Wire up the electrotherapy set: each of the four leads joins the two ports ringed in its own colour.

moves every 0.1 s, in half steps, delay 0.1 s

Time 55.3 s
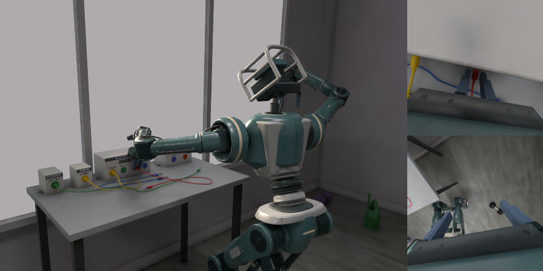C512 R621550697499600500586500551110e670529652 L413628641474593527573500568030e444577553

L501500499501502499500
L503494497
L504486496
L510472495500506500500
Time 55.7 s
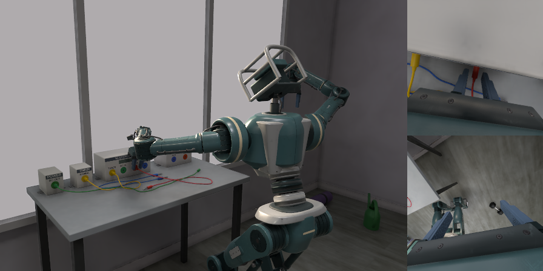C512 R621550697499600500586500551110e670529652 L414627640475593528574499567030e444576552

L515464492500516500500
L519466493500532500500
L522476496500544500500
L528488501500554500500
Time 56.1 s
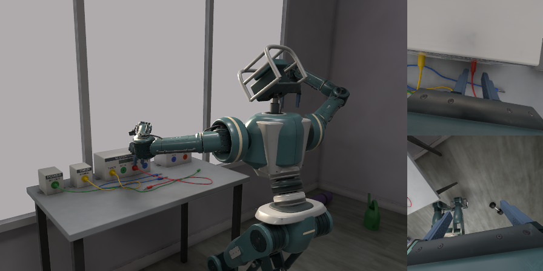C512 R621550697499600500586500551110e670529652 L418620639480593532584500554030e443574548

L529496504500558500500
L529500504500560500500
L529500504501560501500
L529500504501560501500
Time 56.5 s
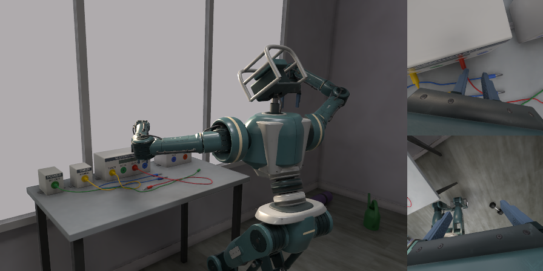C512 R621550697499600500586500550110e670529652 L424619639496593537599500512030e443575547

L529500504500562500500e499496513
L529500504500562500500
L529500504500560500500
L529506504500560500500
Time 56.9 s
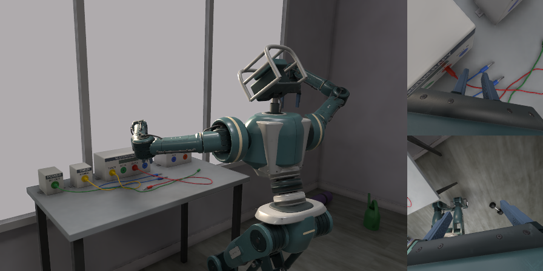C512 R621550697499600500586500551110e670529652 L430619640513593535594500467030e444575550

L529514504501560501500
L527526503501558501500
L524536503500554500500
L519536503500542500500
